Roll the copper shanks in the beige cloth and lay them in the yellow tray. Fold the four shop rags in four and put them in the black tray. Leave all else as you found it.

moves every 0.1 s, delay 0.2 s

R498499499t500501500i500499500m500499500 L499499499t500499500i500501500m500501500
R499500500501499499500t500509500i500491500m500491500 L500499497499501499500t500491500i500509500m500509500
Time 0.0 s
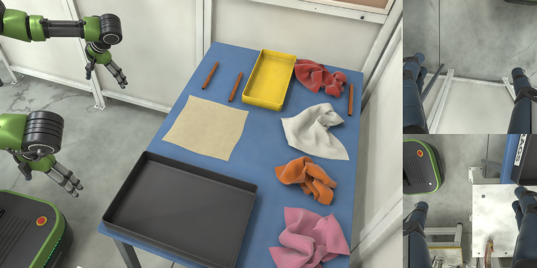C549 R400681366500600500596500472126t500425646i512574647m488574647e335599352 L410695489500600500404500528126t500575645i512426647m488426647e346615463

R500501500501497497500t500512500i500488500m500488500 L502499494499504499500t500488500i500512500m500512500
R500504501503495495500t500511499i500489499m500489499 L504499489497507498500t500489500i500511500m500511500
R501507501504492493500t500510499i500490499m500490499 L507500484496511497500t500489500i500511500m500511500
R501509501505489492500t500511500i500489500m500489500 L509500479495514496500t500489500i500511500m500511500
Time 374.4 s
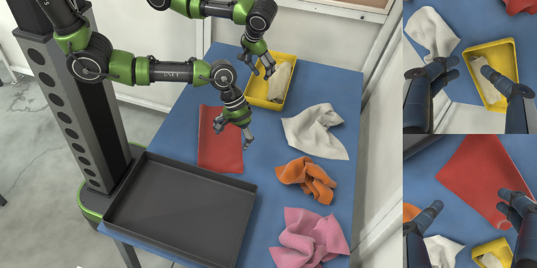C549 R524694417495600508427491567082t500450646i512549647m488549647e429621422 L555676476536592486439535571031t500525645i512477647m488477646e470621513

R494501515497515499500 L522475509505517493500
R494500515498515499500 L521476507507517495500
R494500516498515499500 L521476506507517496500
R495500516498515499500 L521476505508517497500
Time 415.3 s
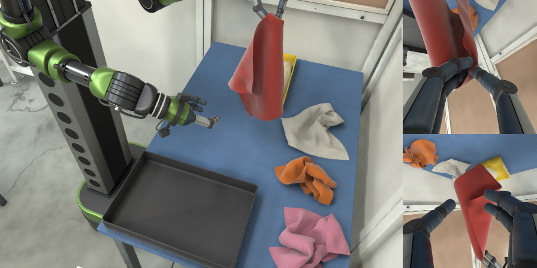C549 R504652403566556551439500579042t500470645i512529647m488529647e385620437 L548605441534580451594471519000t500505646i512496646m488495648e464621510

hold
hold
hold
hold
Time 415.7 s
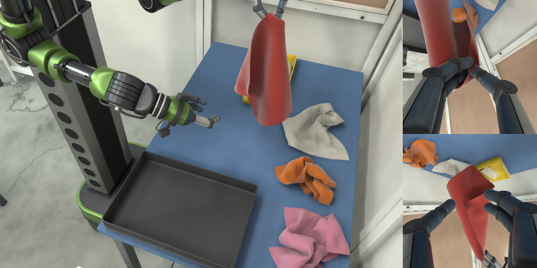C549 R504652403566556551439500579042t500470645i512529647m488529647e385620437 L548605441534580451594471519000t500505646i512496646m488495648e464621510

hold
hold
hold
hold
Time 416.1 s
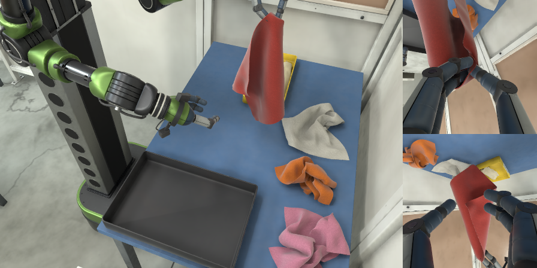C549 R504652403566556551439500579042t500470645i512529647m488529647e385620437 L548605441534580451594471519000t500505646i512496646m488495648e464621510

hold
hold
hold
hold
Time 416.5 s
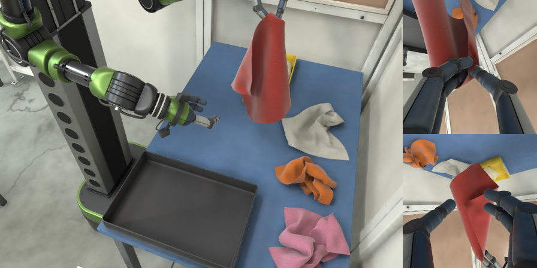C549 R504652403566556551439500579042t500470645i512529647m488529647e385620437 L548605441534580451594471519000t500505646i512496646m488495648e464621510

hold
hold
hold
hold
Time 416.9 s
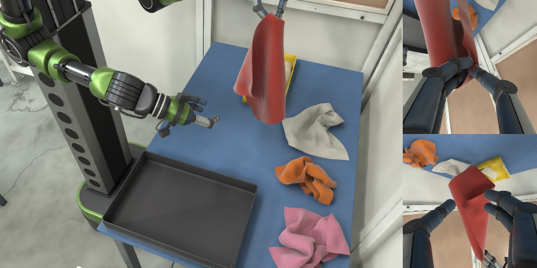C549 R504652403566556551439500579042t500470645i512529647m488529647e385620437 L548605441534580451594471519000t500505646i512496646m488495648e464621510

hold
hold
hold
hold
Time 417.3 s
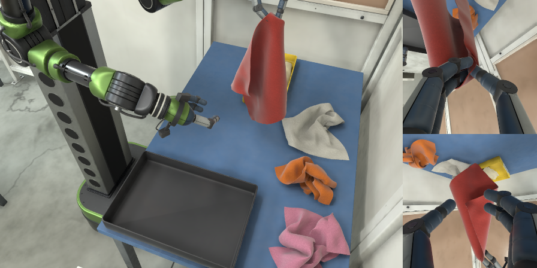C549 R504652403566556551439500579042t500470645i512529647m488529647e385620437 L548605441534580451594471519000t500505646i512496646m488495648e464621510

hold
hold
hold
hold
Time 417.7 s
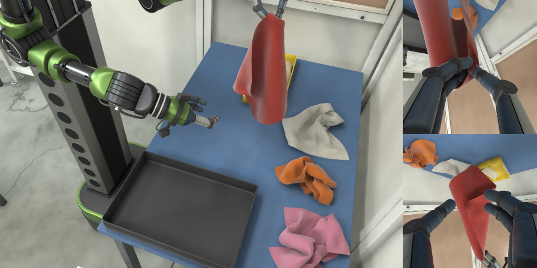C549 R504652403566556551439500579042t500470645i512529647m488529647e385620437 L548605441534580451594471519000t500505646i512496646m488495648e464621510

hold
hold
hold
hold
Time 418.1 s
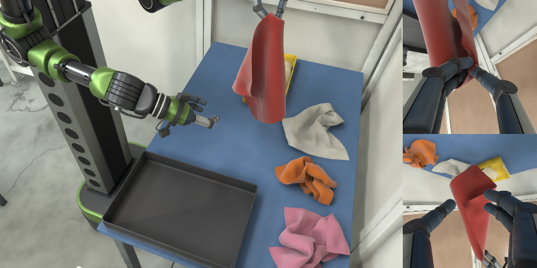C549 R504652403566556551439500579042t500470645i512529647m488529647e385620437 L548605441534580451594471519000t500505646i512496646m488495648e464621510

hold
hold
hold
hold
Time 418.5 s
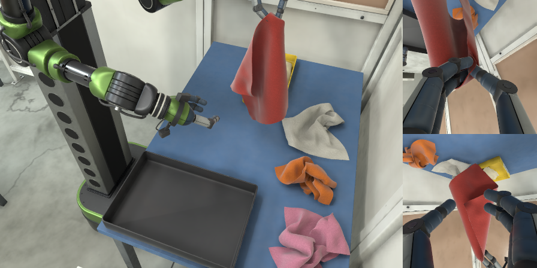C549 R504652403566556551439500579042t500470645i512529647m488529647e385620437 L548605441534580451594471519000t500505646i512496646m488495648e464621510

hold
hold
hold
hold
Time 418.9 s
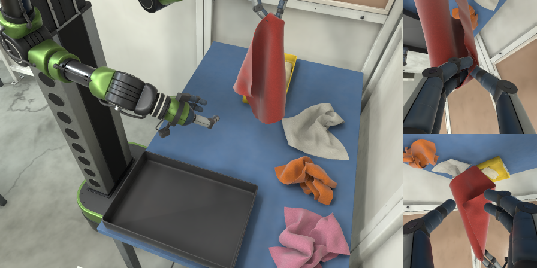C549 R504652403566556551439500579042t500470645i512529647m488529647e385620437 L548605441534580451594471519000t500505646i512496646m488495648e464621510

hold
hold
hold
hold
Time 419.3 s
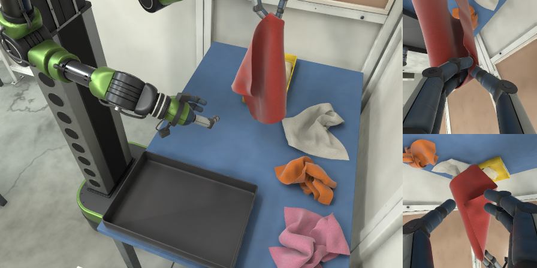C549 R504652403566556551439500579042t500470645i512529647m488529647e385620437 L548605441534580451594471519000t500505646i512496646m488495648e464621510

hold
hold
hold
hold
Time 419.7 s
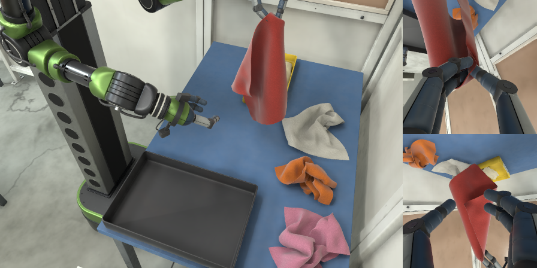C549 R504652403566556551439500579042t500470645i512529647m488529647e385620437 L548605441534580451594471519000t500505646i512496646m488495648e464621510

hold
hold
hold
hold
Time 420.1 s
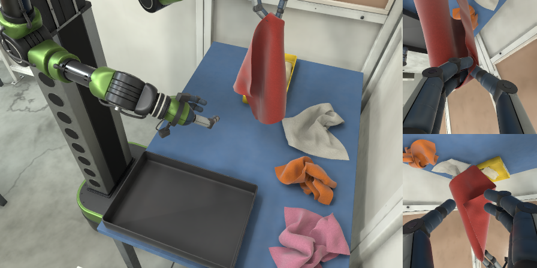C549 R504652403566556551439500579042t500470645i512529647m488529647e385620437 L548605441534580451594471519000t500505646i512496646m488495648e464621510

hold
hold
hold
hold
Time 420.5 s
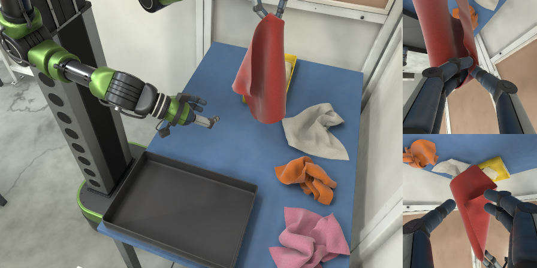C549 R504652403566556551439500579042t500470645i512529647m488529647e385620437 L548605441534580451594471519000t500505646i512496646m488495648e464621510

hold
R500499501 L500500501500502500500
R502498502500499500500t500504499i500496499m500496499 L501500501500504500500
R504497503501499499500t500503500i500497500m500497500 L502500501500507500500
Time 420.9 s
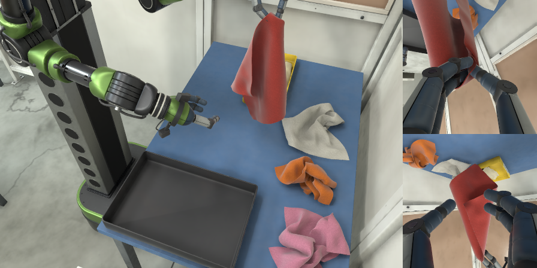C549 R504652403566556551439500579042t500470645i512529647m488529647e385620437 L548605441534580451594471519000t500505646i512496646m488495648e464621510

R505497504501498499500t500504499i500496499m500496499 L503499501500510500500
R505497505501498499500t500510498i500492499m500492499 L504499500500511500500
R506496505501498499500t500502500i500498500m500499500 L504499500499512500500
R506496505501498499500t500497501i500502501m500502501 L504499500499512500500
